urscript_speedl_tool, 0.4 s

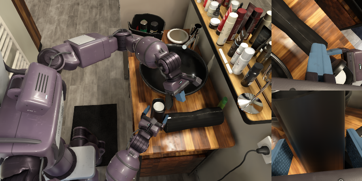R 113 867 465, 50 2 86, 86 1 -50, 89. L 202 729 468, 36 85 -39, -73 -1 -68, 0. Camera 992, 1 82 57, 100 -1 0

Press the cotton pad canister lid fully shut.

speedl(in_tool([0.000, 0.001, 0.000, 0.00, 0.00, 0.00]), a=5) # right
rq_move(39) # right
speedl(in_tool([-0.035, 0.068, -0.034, 0.00, 0.00, 0.00]), a=5) # left
rq_move(252) # left
